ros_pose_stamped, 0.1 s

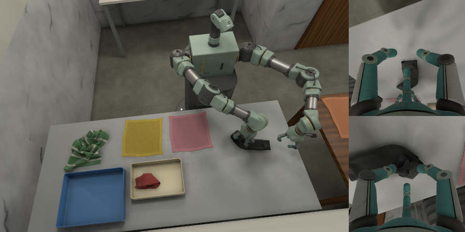R 512 122 869, -10 -8 -99, -81 -58 13, 52, tips 0 -34 147, 29 17 147, -29 17 146. L 575 363 882, -2 -5 -100, 97 25 -3, 50, tips 0 33 146, 29 -16 146, -29 -16 147. Base. Camera 956 -269 2029, -48 0 -88, 9 99 -5
right_pose: {position: {x: 0.5121, y: 0.1220, z: 0.8692}, orientation: {x: 0.888, y: -0.456, z: -0.027, w: 0.057}}
right_gripper: {position: 0.0518}
right_thumb: {thumb_x: 0.0000, thumb_y: -0.0343, thumb_z: 0.1469}
right_index: {index_x: 0.0292, index_y: 0.0169, index_z: 0.1465}
right_middle: {middle_x: -0.0291, middle_y: 0.0170, middle_z: 0.1464}
left_pose: {position: {x: 0.5747, y: 0.3629, z: 0.8820}, orientation: {x: 0.610, y: 0.792, z: -0.025, w: 0.008}}
left_gripper: {position: 0.0498}
left_thumb: {thumb_x: 0.0000, thumb_y: 0.0327, thumb_z: 0.1464}
left_index: {index_x: 0.0287, index_y: -0.0164, index_z: 0.1465}
left_middle: {middle_x: -0.0285, middle_y: -0.0163, middle_z: 0.1466}
base: {forward: 0.0000, left: 0.0000, turn_left: 0.000}

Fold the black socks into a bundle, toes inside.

right_pose: {position: {x: 0.5085, y: 0.1143, z: 0.8848}, orientation: {x: 0.881, y: -0.472, z: -0.019, w: 0.033}}
right_gripper: {position: 0.0696}
right_thumb: {thumb_x: 0.0000, thumb_y: -0.0428, thumb_z: 0.1468}
right_index: {index_x: 0.0371, index_y: 0.0220, index_z: 0.1465}
right_middle: {middle_x: -0.0370, middle_y: 0.0211, middle_z: 0.1463}
left_pose: {position: {x: 0.5747, y: 0.3627, z: 0.8819}, orientation: {x: 0.610, y: 0.792, z: -0.025, w: 0.008}}
left_gripper: {position: 0.0499}
left_thumb: {thumb_x: 0.0000, thumb_y: 0.0328, thumb_z: 0.1464}
left_index: {index_x: 0.0287, index_y: -0.0163, index_z: 0.1462}
left_middle: {middle_x: -0.0286, middle_y: -0.0165, middle_z: 0.1464}
base: {forward: 0.0001, left: 0.0000, turn_left: 0.000}
